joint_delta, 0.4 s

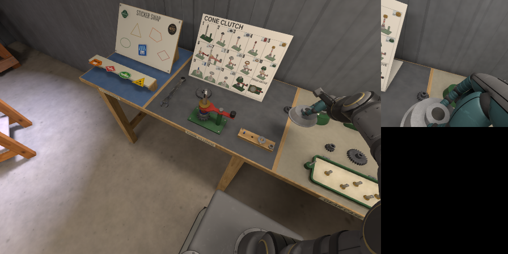R joints -14 0 -17 115 20 22 11, 522 28 1012, 15 39 -91, 93 -36 0, 17, tips 12 18 104, 12 59 105, 5 38 52. Torso joints 500. Base. Camera 1 194 1460, 48 28 -83, 50 -87 0

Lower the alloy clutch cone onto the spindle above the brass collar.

R422477599488342518708485t502517496i503483495m500500500 B500500500
